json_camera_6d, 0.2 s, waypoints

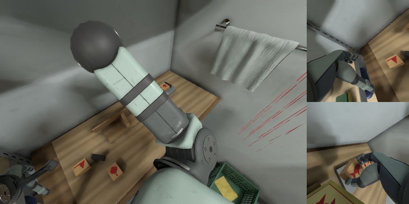R -69 -70 713, 0 66 75, 41 -69 60, 50, tips 13 8 105, 20 71 105, 6 71 105, -8 35 47. L -337 228 345, 1 66 75, 86 38 -35, 81, tips 13 10 103, 18 -89 104, 3 -89 105, -11 -90 102. Base. Head -59 49. Camera 1467, 0 -66 -75
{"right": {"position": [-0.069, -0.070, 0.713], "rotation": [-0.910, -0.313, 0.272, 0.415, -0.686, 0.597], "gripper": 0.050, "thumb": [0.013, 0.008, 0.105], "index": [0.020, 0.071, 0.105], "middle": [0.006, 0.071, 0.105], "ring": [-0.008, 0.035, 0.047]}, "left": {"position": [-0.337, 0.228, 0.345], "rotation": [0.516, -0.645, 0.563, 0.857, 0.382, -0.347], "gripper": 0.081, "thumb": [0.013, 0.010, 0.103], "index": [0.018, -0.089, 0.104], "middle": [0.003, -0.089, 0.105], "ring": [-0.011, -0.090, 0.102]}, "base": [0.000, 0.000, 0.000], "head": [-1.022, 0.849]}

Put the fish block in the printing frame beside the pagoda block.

{"right": {"position": [-0.058, -0.069, 0.719], "rotation": [-0.701, -0.541, 0.465, 0.713, -0.525, 0.464], "gripper": 0.036, "thumb": [0.015, 0.035, 0.099], "index": [0.019, 0.056, 0.103], "middle": [0.005, 0.057, 0.102], "ring": [-0.008, 0.035, 0.047]}, "left": {"position": [-0.337, 0.227, 0.345], "rotation": [0.507, -0.648, 0.568, 0.862, 0.375, -0.342], "gripper": 0.081, "thumb": [0.013, 0.010, 0.103], "index": [0.018, -0.089, 0.104], "middle": [0.003, -0.089, 0.105], "ring": [-0.011, -0.090, 0.102]}, "base": [0.000, 0.000, 0.000], "head": [-1.019, 0.849]}
